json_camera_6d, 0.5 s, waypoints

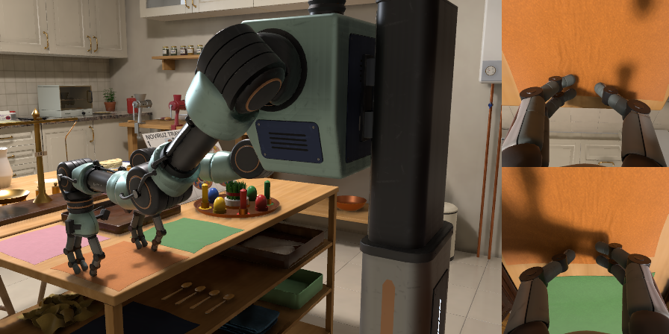R -286 214 1343, -2 99 15, -84 -10 53, 30, tips 0 -24 146, 12 22 147, -12 23 146. L -398 246 1172, 2 98 21, 84 10 -53, 27, tips 0 22 145, 12 -22 147, -12 -21 146. Base. Camera 1226, 0 -98 -18
{"right": {"position": [-0.286, 0.214, 1.343], "rotation": [-0.544, 0.116, -0.831, -0.839, -0.104, 0.535], "gripper": 0.030, "thumb": [0.000, -0.024, 0.146], "index": [0.012, 0.022, 0.147], "middle": [-0.012, 0.023, 0.146]}, "left": {"position": [-0.398, 0.246, 1.172], "rotation": [0.542, -0.189, 0.819, 0.840, 0.097, -0.534], "gripper": 0.027, "thumb": [0.000, 0.022, 0.145], "index": [0.012, -0.022, 0.147], "middle": [-0.012, -0.021, 0.146]}, "base": [0.000, 0.000, 0.000]}

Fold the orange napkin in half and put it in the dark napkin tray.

{"right": {"position": [-0.286, 0.218, 1.344], "rotation": [-0.543, 0.115, -0.832, -0.839, -0.101, 0.534], "gripper": 0.026, "thumb": [0.000, -0.023, 0.145], "index": [0.012, 0.021, 0.147], "middle": [-0.012, 0.021, 0.147]}, "left": {"position": [-0.398, 0.247, 1.173], "rotation": [0.542, -0.189, 0.819, 0.840, 0.095, -0.534], "gripper": 0.029, "thumb": [0.000, 0.023, 0.146], "index": [0.012, -0.021, 0.147], "middle": [-0.012, -0.025, 0.147]}, "base": [0.000, 0.000, 0.000]}
